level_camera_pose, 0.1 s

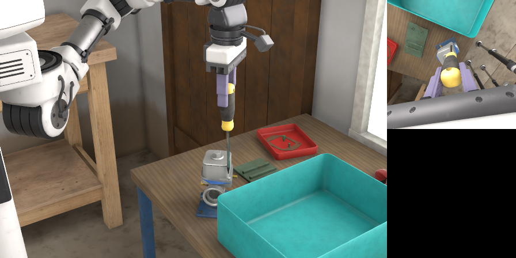R 56 459 1008, -1 100 -1, -39 -1 -92, 31. Base. Camera 758, -1 47 88, 100 3 0
R514615502499600499461499408031 B500500500

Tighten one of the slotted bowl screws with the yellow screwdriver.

R514615501498600500505500400000
